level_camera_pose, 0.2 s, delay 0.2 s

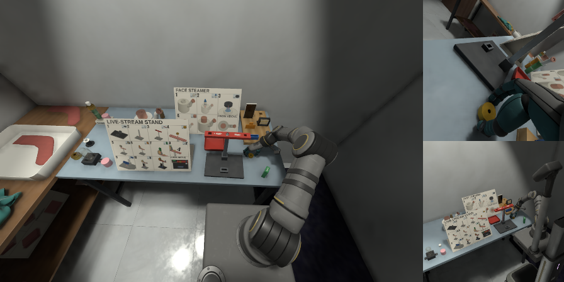R 240 724 466, 0 100 0, -100 0 3, 39, tips 13 14 105, 20 66 105, 6 66 105. Base. Head 2 52. Camera 1543, 0 78 62, 100 0 0
R560681366500600500400500503039t500500500i500500500m500500500 B500500500 E500500

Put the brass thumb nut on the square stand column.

R560681366500600500400500503026t499506500i500492500m500492500 E499499
